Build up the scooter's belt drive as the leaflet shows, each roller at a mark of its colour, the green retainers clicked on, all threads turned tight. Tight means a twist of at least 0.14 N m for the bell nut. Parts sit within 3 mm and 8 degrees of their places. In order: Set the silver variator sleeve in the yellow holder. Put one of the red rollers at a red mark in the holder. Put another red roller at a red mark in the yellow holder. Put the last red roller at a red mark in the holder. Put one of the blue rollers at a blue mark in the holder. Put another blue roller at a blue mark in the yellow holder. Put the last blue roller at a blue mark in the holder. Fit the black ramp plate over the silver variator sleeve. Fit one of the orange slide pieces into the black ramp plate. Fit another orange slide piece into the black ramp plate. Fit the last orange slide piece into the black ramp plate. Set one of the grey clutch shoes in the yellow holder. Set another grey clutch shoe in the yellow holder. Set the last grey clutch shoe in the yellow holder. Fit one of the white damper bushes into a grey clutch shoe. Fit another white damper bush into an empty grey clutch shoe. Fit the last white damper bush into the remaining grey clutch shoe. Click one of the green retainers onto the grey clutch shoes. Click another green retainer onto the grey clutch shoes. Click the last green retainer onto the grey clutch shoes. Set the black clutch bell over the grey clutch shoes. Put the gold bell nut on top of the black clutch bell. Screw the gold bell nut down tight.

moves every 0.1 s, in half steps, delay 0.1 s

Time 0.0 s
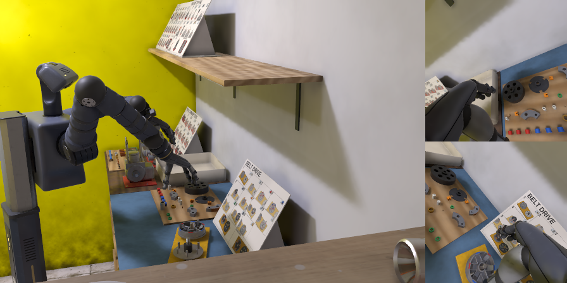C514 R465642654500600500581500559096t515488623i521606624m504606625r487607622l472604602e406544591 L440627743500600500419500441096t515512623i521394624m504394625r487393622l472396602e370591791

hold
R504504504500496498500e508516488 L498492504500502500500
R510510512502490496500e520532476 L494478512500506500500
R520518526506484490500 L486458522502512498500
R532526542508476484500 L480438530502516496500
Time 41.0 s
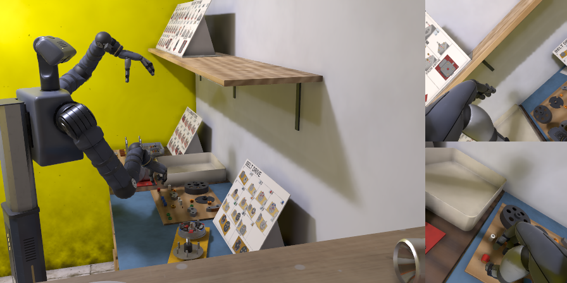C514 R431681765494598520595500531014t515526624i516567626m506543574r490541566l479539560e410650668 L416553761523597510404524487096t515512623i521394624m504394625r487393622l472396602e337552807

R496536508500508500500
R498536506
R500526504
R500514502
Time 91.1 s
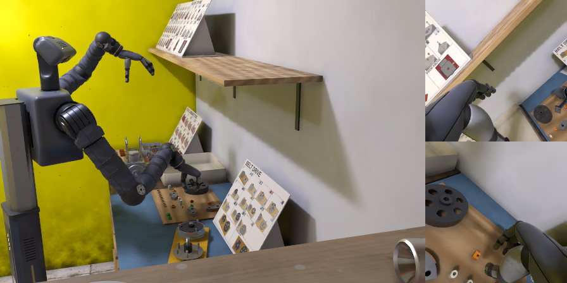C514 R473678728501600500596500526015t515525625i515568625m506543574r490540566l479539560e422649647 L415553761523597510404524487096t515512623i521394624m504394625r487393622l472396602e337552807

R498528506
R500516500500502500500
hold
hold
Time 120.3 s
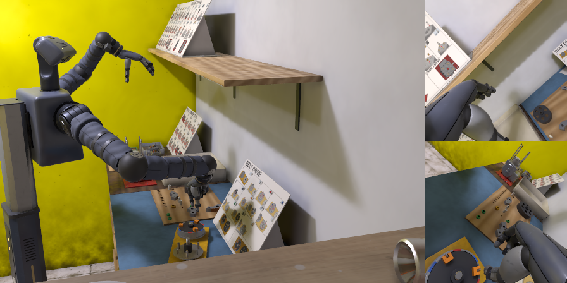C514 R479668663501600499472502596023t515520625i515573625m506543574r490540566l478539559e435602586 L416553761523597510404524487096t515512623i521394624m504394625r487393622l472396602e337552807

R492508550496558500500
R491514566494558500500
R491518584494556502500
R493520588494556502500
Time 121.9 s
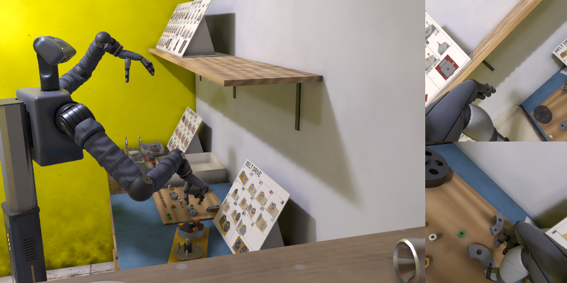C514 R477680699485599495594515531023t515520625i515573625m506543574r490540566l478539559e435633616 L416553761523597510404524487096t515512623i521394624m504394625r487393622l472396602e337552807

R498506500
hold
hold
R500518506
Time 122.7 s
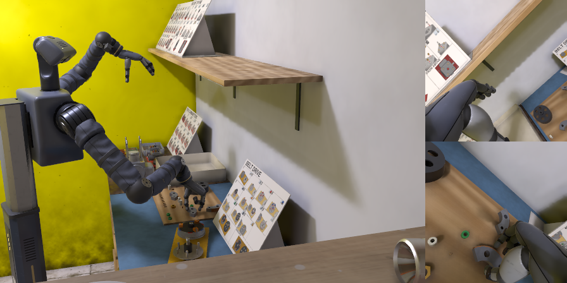C514 R476688701485599495595516529023t515520625i515573625m506543574r490540566l478539559e434636619 L416553761523597510404524487096t515512623i521394624m504394625r487393622l472396602e337552807

hold
hold
Rt500505500i500496500
Rt500506500i500495500
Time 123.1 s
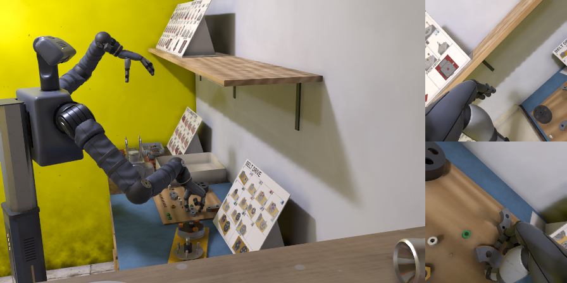C514 R476689701485599495595515529022t515521625i515573625m506543574r490540566l478539559e433636619 L416553761523597510404524487096t515512623i521394624m504394625r487393622l472396602e337552807

Rt500506500i500495500
Rt500505500i500495500
Rt500505500i500495500
Rt499500500i500495500
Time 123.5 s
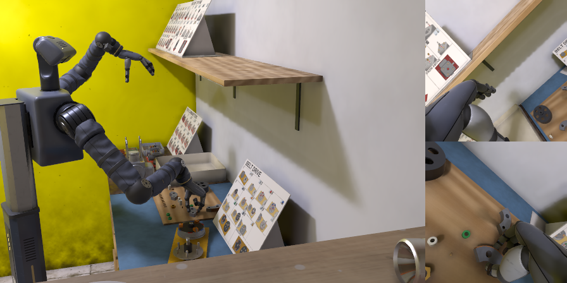C514 R476689701485599495595515529013t515527625i515567626m506543574r490540566l478539559e433636619 L416553761523597510404524487096t515512623i521394624m504394625r487393622l472396602e337552807

Rt500504499i500496499
Rt500509498i501492498m500500497r500501498l501500498
Rt501514496i502490497r500500497
Rm500500497r500500497l501501497
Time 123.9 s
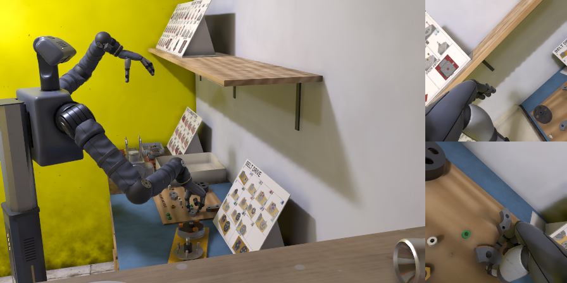C514 R476689701485599495595515529012t515527625i515566625m506543572r490540564l479539558e433636619 L416553761523597510404524487096t515512623i521394624m504394625r487393622l472396602e337552807

Rt501514497i501488497m500500497r500500497
Rt501512497m500500497r500500497l501500498
Rm500500497r500500497l500500498
R500496500
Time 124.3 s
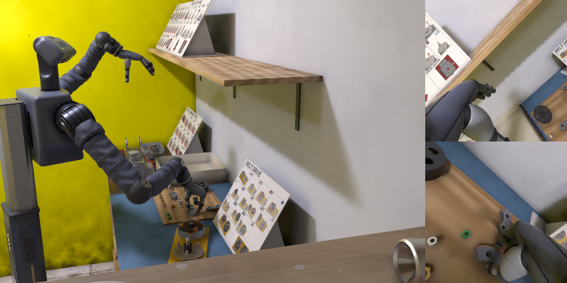C514 R476689701485599495595515529011t515528625i515566626m507544569r490540561l479540555e433636619 L416553761523597510404524487096t515512623i521394624m504394625r487393622l472396602e337552807

R500480498500500502500m500500497r500500497l500500498
R504458496502502504500
R510432484506504516500m500500497r500501498l500501498
R518420466508504528500
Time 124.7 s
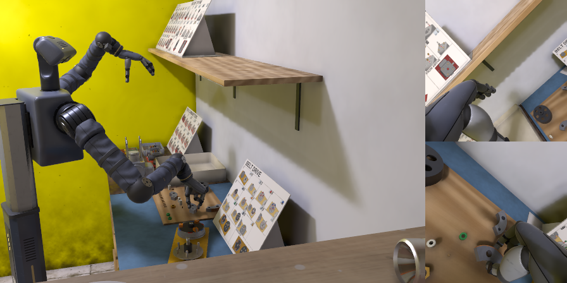C514 R477681699480598497594520528011t516528624i515566626m507544565r490540558l479540553e436633617 L416553761523597510404524487096t515512623i521394624m504394625r487393622l472396602e337552807

R525424440516498532500m500501498r500501499
R529440418524492532500
R527462400528482520500t500512497m500501498r499501499l500501499e485440400
R523480392530474504500
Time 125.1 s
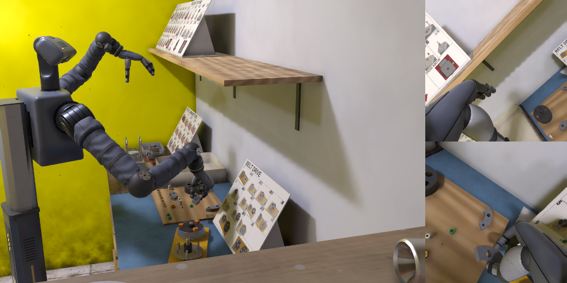C514 R482668683460591510586534538012t515529624i515566626m507545563r490541557l478541552e436622601 L416553761523597510404524487096t515512623i521394624m504394625r487393622l472396602e337552807

R515494390526468494500
R509498392520466488500i502487496r500501499
R501500394512464484500
R495500396506462482500e463436442
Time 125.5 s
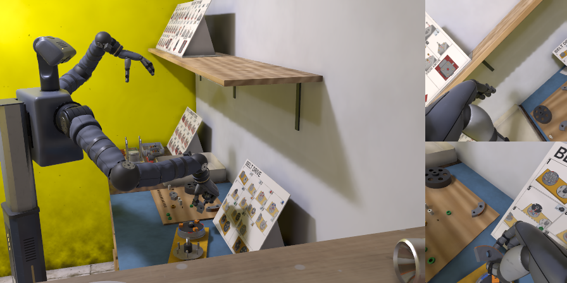C514 R485667659464592514575519563012t515529624i515566625m507545562r490542556l478542551e428606581 L416552760523597510404524487096t515512623i521394624m504394625r487393622l472396602e337552807

R489498400498460480500e456472456
R483498400492460478500e446500465
R477502398486460476500e440516471
R475508400482460474500
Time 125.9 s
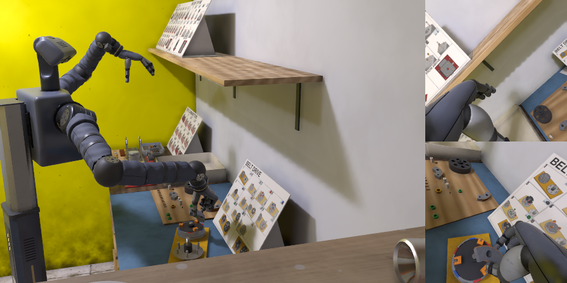C514 R483667637479598501556511582012t515528624i515566625m507545562r490542556l478542551e416604573 L416553761523597510404524487096t515512623i521394624m504394625r487393622l472396602e337552807

R473522412482464476500
R477534430486472480500
R486540456490482488500
R492538480494492494500
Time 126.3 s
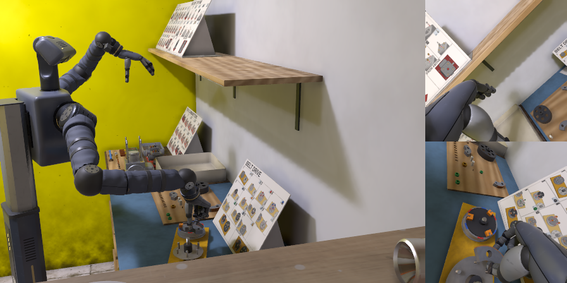C514 R479673621495599489540512591012t515528624i515566625m507545562r490542556l478542551e405609570 L415552760523597510404524487096t515512623i521394624m504394625r487393622l472396602e337552807

R496526496
R498514500
R500508500
R500506500
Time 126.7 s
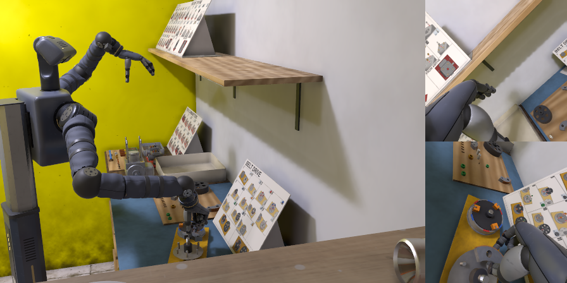C514 R479678620496599488539513591012t515528624i515566625m507545562r490542556l478542551e405610570 L416553761523597510404524487096t515512623i521394624m504394625r487393622l472396602e337552807

hold
hold
R498500500
hold
hold
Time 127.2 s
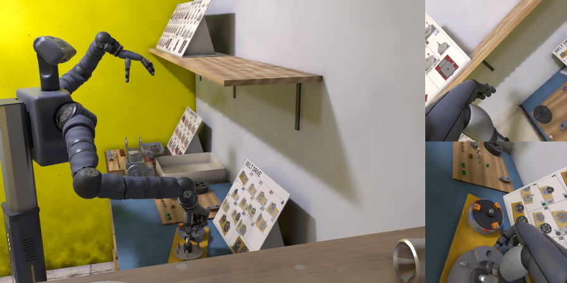C514 R479678620496599488539513591012t515528624i515566625m507545562r490542556l478542551e405611570 L416553761523597510404524487096t515512623i521394624m504394625r487393622l472396602e337552807

hold
R500500502500498500500
R502504504
R502506504500498500500
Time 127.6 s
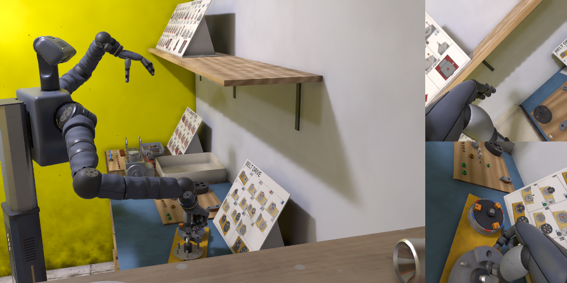C514 R479679620496599488538513591012t515528624i515566625m507545562r490542556l478542551e405611571 L416553760523597510404524487096t515512623i521394624m504394625r487393622l472396602e337552807

R500508502
R498508500
R500508500
R500506500
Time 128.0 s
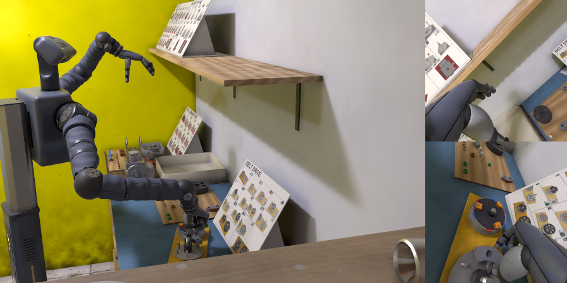C514 R479681621496599488538513592012t515528624i515566625m507545562r490542556l478542551e406612571 L416553760523597510404524487096t515512623i521394624m504394625r487393622l472396602e337552807

hold
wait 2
Rt501506499i501494499
Rt500499500i500499500
Rt500499500i500502500
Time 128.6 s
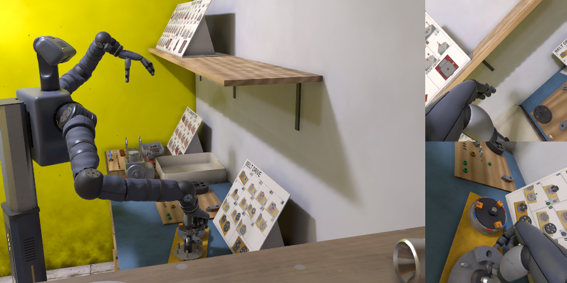C514 R479681621496599488538513592013t515528625i515566626m507545562r490542556l478542551e405612571 L416553761523597510404524487096t515512623i521394624m504394625r487393622l472396602e337552807

R500498502t500498500i500503500
Rt500497500i500503500
Ri500502500m500499505r500500503l501498502
Rm500499506r500499504l501497503
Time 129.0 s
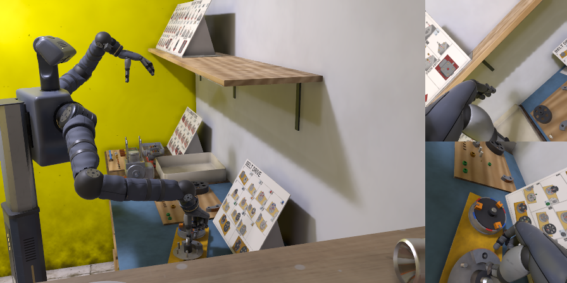C514 R479681621496599488538513592017t515525625i515570626m507545562r490542556l478542551e406612571 L416553761523597510404524487096t515512623i521394624m504394625r487393622l472396602e337552807

Rm500500506r500498507l500498505
Rm499500506l500499504
Rm499500505r500499505
Rm500499503r500500502l501500502
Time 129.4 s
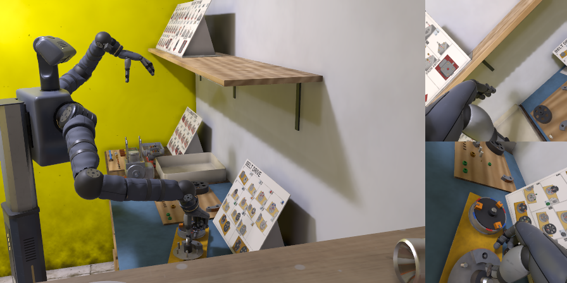C514 R479681621496599488538513592018t515524625i515570626m506544571r490540563l478539556e406612571 L416553761523597510404524487096t515512623i521394624m504394625r487393622l472396602e337552807

Rm500500502
Rr500500501l500500502
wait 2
R500480500500502500500t500496500i500503500
R500458500502506498500m500500501e490486490
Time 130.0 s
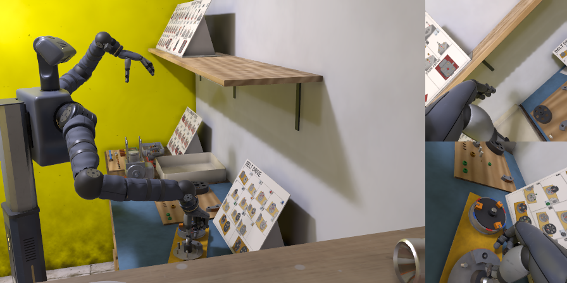C514 R479681621496599488538513592018t515524625i515570626m506543573r490540566l478539559e405611571 L416553761523597510404524487096t515512623i521394624m504394625r487393622l472396602e337552807

R502450506508522496500e474494488
R502452512514538494500e460510492
R502460522518548492500l501500501e454520496
R504474534516554492500e460526500
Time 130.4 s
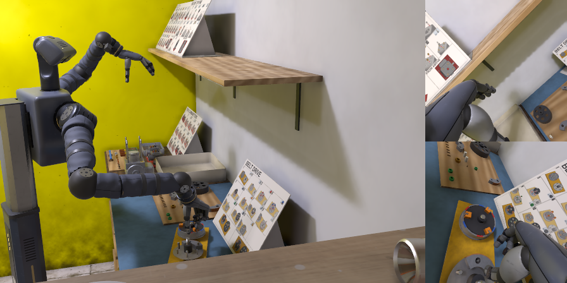C514 R480670623498600496556505582023t515520625i515573626m506543574r490540566l478539559e398612569 L416552761523597510404524487096t515512623i521394624m504394625r487393622l472396602e337552807

R504484548514556494500
R507490564514556496500
R507498584512556498500e508560538
R509502600510556502500e527578560
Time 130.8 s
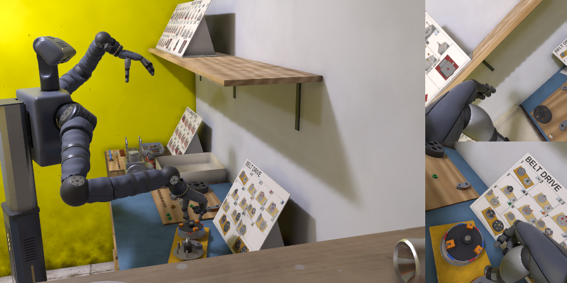C514 R481667635502600506585495552023t515520625i515573626m506543574r490540566l479539560e396622574 L416552760523597510404524487096t515512623i521394624m504394625r487393622l472396602e337552807

R511504608510556506500e543586580
R513506610510554508500e551586598
R517510610510552508500e551584616
R519510610508552508500
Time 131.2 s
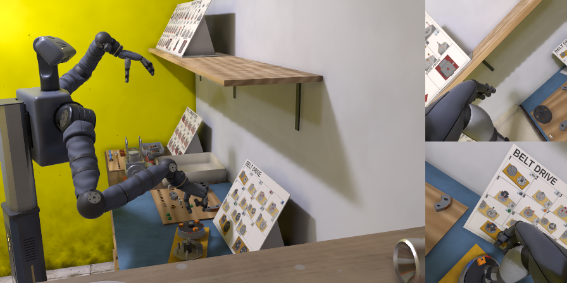C514 R483669659501599513599497514023t515520625i515573626m506543574r490540566l479539560e406641595 L416553761523597510404524487096t515512623i521394624m504394625r487393622l472396602e337552807

R521510606508554508500
R523508600508554508500
R523508590508554508500
R523508580508554508500
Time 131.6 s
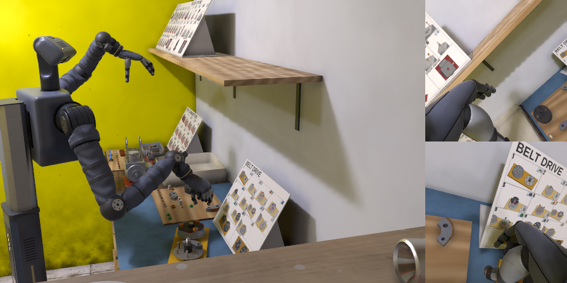C514 R488671682501598519596504473023t515520625i515573626m506543574r490540566l479539560e414651625 L416553761523597510404524487096t515512623i521394624m504394625r487393622l472396602e337552807

R525510572506554506500
R527510566506554506500
R525514558506552506500
R522520550506548504500
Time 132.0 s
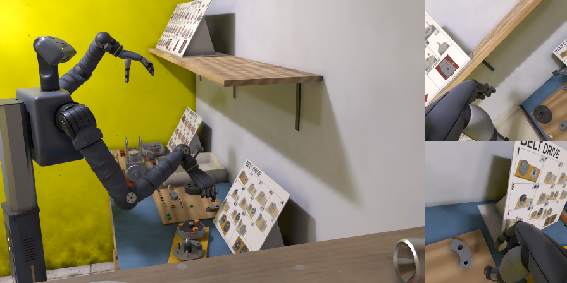C514 R493673698504597523577511437023t515520625i515573626m506543574r490540566l479539560e418650651 L416553761523597510404524487096t515512623i521394624m504394625r487393622l472396602e337552807

R520526540504540502500
R516528530502532502500
R510528516502520502500e508488526
R504524506502510500500
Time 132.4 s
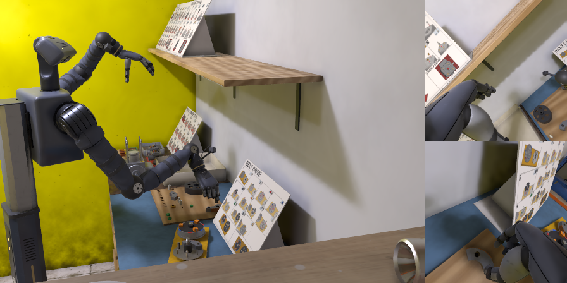C514 R497679706509597524556515419023t515520625i515573626m506543574r490540566l479539560e420647663 L416553761523597510404524487096t515512623i521394624m504394625r487393622l472396602e337552807

R502514500
hold
hold
hold
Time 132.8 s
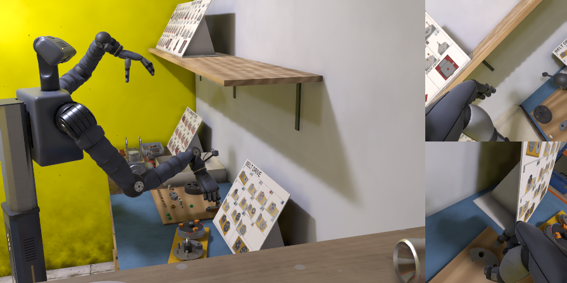C514 R498682707510597524554515417023t515520625i515573626m506543574r490540566l479539560e420647663 L416553761523597510404524487096t515512623i521394624m504394625r487393622l472396602e337552807

R506518504
R512534506
R510534504
R504526502
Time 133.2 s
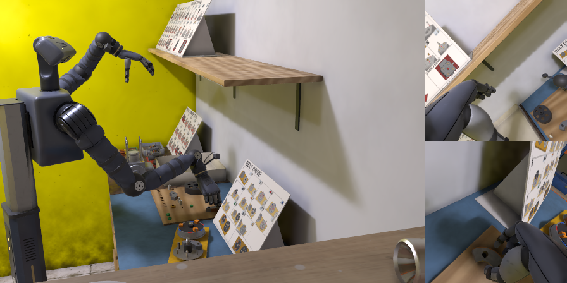C514 R499687707510597524554515417023t515520625i515573626m506543574r490540566l479539560e420646664 L416553761523597510404524487096t515512623i521394624m504394625r487393622l472396602e337552807

R500514500
hold
hold
Rt500506500i500494500
hold
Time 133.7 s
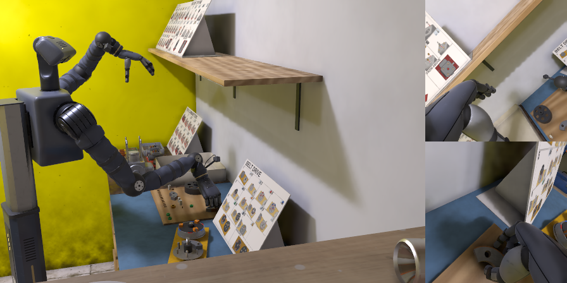C514 R499689707510597524554515417023t515520625i515573626m506543574r490540566l479539560e420647664 L416553761523597510404524487096t515512623i521394624m504394625r487393622l472396602e337552807

Rt500506500i500494500
Rt500505500i500494500
Rt500505500i500494500
Rt500502499i500497499
